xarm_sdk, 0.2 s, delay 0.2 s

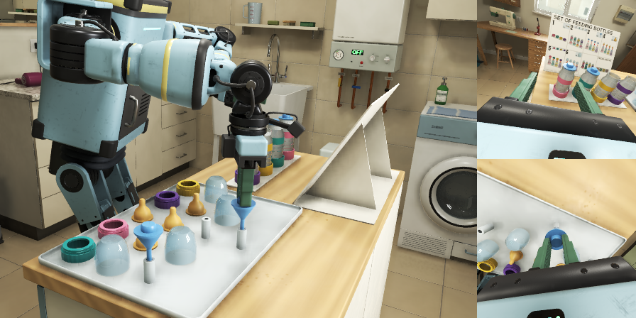R 459 -574 111, -1 -1 -100, 26 -97 1, 22. L 437 117 162, 89 -42 -18, -43 -90 -1, 74. Base. Camera 509 -1300 416, -8 95 -31, 99 10 5
right.set_servo_cartesian([459.1, -574.0, 111.3, 179.5, 0.7, 14.9])
right.set_gripper_position(174)
left.set_servo_cartesian([436.5, 116.7, 161.5, -178.2, -79.6, -27.2])
left.set_gripper_position(572)
base.move(0.0, 0.0, 0.0)

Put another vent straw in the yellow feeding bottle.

right.set_servo_cartesian([459.5, -574.1, 147.5, 179.5, 0.7, 14.9])
right.set_gripper_position(4)
left.set_servo_cartesian([436.7, 116.9, 161.4, -178.2, -79.6, -27.2])
base.move(0.2, 0.0, 0.0)
